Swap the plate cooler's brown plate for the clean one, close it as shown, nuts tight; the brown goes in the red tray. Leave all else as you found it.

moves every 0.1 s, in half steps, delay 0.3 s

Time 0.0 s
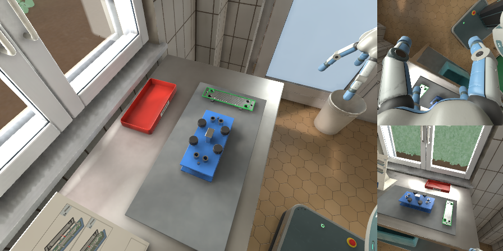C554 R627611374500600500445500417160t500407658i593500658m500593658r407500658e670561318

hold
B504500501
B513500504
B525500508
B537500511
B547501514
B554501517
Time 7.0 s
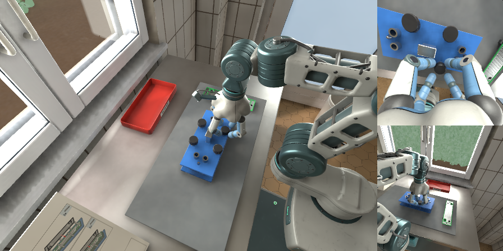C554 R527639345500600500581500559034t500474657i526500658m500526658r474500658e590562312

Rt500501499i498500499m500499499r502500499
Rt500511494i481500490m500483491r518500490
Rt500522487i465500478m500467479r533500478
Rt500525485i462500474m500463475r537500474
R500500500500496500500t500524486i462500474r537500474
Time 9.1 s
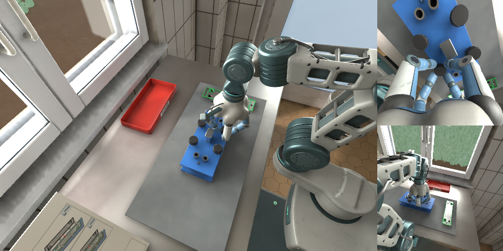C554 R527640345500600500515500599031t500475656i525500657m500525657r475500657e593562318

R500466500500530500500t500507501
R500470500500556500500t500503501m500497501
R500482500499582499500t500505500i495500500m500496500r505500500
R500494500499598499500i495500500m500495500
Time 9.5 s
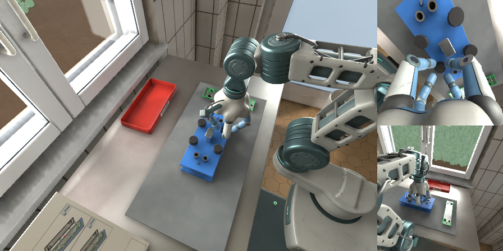C554 R527636345499600500521500598031t500475657i525500657m500525657r475500657e594562318

R500500500501606499500t500503499i495500498m500496498r505500498
R500502500501610499500t500511495i484500492m500484493r516500492
R501506499500610500500t500500501i499500500m500499500r501500500
R500512500500608500500i503500502m500502502e485498478
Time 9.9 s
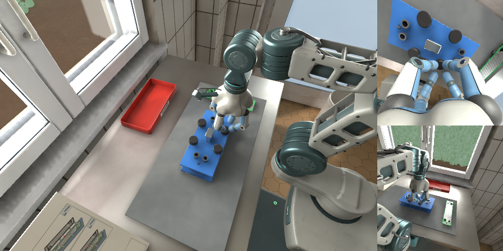C554 R527633346500600500581500559020t500481657i519500657m500520657r481500657e591562311

R500514500500608500500t500495502
R500514500500602500500e477498467
R500508500500564500500e480498472
R499502499
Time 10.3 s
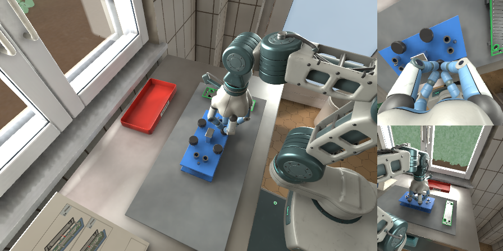C554 R528634345500600500600500491016t500482658i516500656m500517656r483500656e588562307

hold
hold
R500514500e493500493
R500528500501492499500e487498490
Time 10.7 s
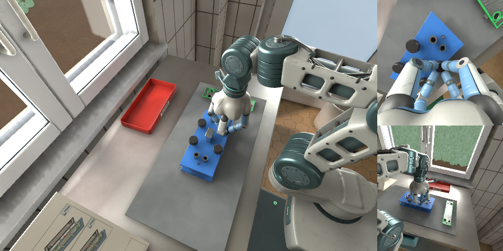C554 R528636346500600500589500454018t500482657i518500657m500518657r482500657e585562302

R500522500501450499500
R500518500500406500500m500501501r499500501
R500518500499384499500i501500501
R500518500500378497500t500499501r498500502
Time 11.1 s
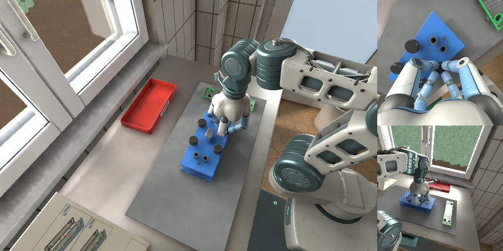C554 R527637345500600501592500460017t500482657i518500657m500518657r482500656e583562301

R500518500500378497500
R500518500499378499500m500501502
R500518500499378499500
R500518500499378499500e521502536
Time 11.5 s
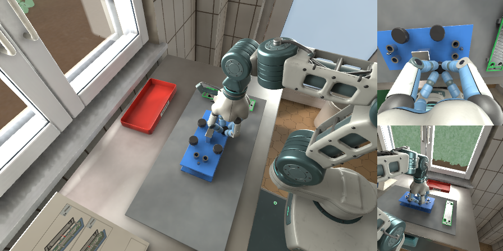C554 R527637345500600501591500542018t500482657i518500657m500518657r482500657e586562305

R500520500499378499500m500502501e519500538
R501520501499378499500t500499501r497500502e516498535
R500520500499378499500
R501518501499378499500
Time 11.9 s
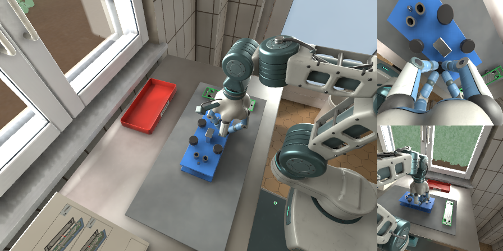C554 R527637345500600501524499597018t500481657i518500657m500518657r482500657e590562311

R501518501499378499500
R500520500499378499500m500502502
R501520501499378499500r497500503
R501518501500378497500
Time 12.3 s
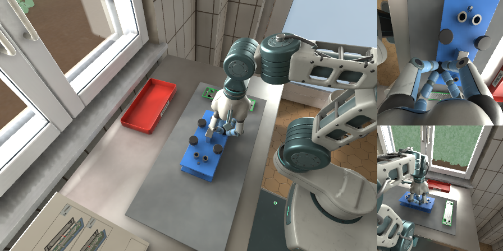C554 R527637345499600500439499580018t500482657i518500657m500518657r482500657e594562318

R500518500501378499500i502500502r496500503e506496537
R500520500499378499500i502500501r496500502e506496537
R501518501499378499500
R500518500500380497500
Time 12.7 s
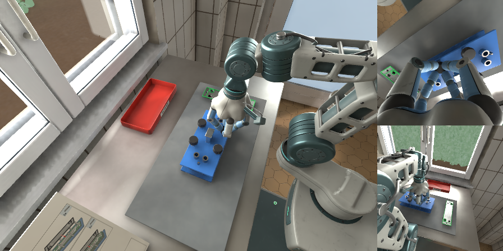C554 R527637345500600501400500502018t500481658i519500657m500518658r482500658e596562324

R500518500500378497500r496500502
R500518500500378497500i501500501m500503501r495500502
R500518500500378497500
R500518500500378497500t500499500
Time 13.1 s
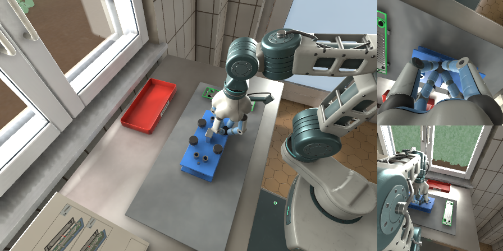C554 R528637345499600500435500424018t500481658i519500658m500518658r482500658e597561330

R500516500499378499500
R500516500500378500500r495500502
R500516500500378500500
R500516500501386499500
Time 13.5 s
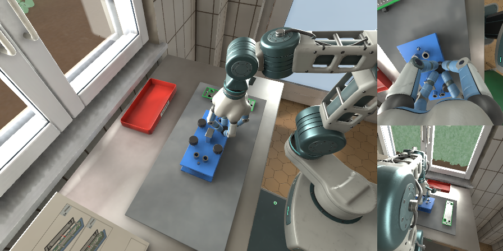C554 R528637345500600500519500402018t500481657i519500658m500519657r482500657e598561333

R500516500501428499500
hold
R500516500499494499500
Ri501500500m500503501r495500502
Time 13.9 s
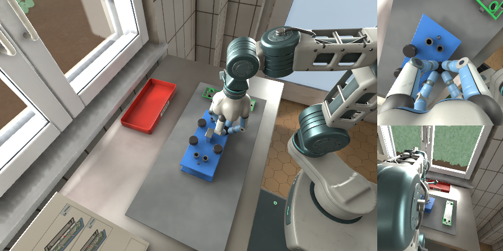C554 R527637346499600500585501448019t500481657i519500658m500519657r482500657e598561336

hold
R500514500t500496501i505500500m500506501r492500502
R500502500501500499500t500495501m500507502r492500502
R501490499501508499500t500495501i505500501m500507502
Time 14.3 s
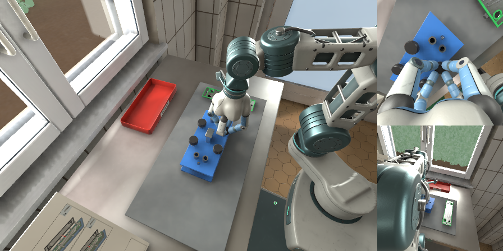C554 R527637346499600500588500452019t500481657i519500657m500519657r481500657e598560336

R501486499500550500500t500498500i502500500r502500499
R500492500500594500500t500501499i499500500m500499499r504500498
R500500500500616500500m500497499r504500498
R500502500500620500500
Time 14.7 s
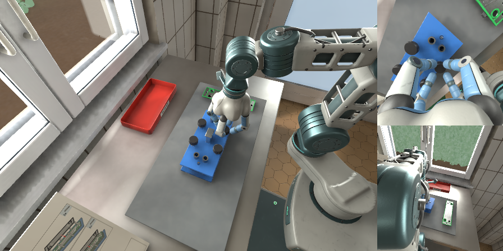C554 R528636345500600500579500439030t500476658i524500658m500525659r474500659e598561336

R500500500500620500500t500501500
R500500500500620500500t500504500i496500500m500496500r504500500
R499500499500620500500t500507497i489500495m500489495r511500495
R500500500500620500500t500503500i497500500m500497500r503500500
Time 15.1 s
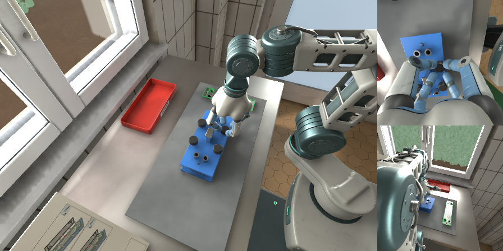C554 R528635345500600500515500401027t500477657i522500658m500523658r477500658e598561334

R500502500499622499500t500509496i486500493m500486493r514500493
R500502500499622499500t500498501i503500501m500503501r497500501
R500500500500620500500i504500502m500504502r496500502
R500500500500620500500
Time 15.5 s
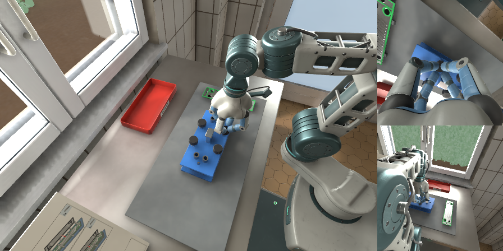C554 R528635346500600500432500427015t500483656i516500656m500516656r484500656e598561330

R500500500500620500500t500499501r497500502e495502482
R500500500500620500500
R500500500500620500500
R500500500500620500500
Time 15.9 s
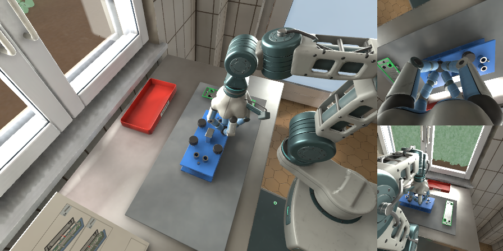C554 R528636345500600500400500508018t500481657i518500657m500518657r482500657e596562325

R500500500500620500500
R500500500500620500500
R500500500500620500500
R500502500500620500500
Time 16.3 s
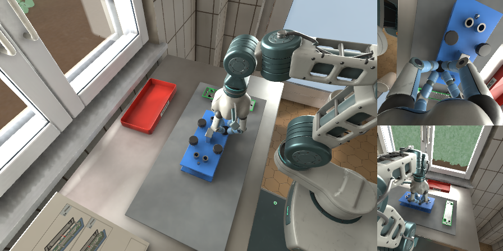C554 R528636345500600500444500583018t500481657i518500657m500518657r481500657e595562320

R500500500500620500500
R500500500500620500500
R500500500500620500500e487500473
R500500500501620499500
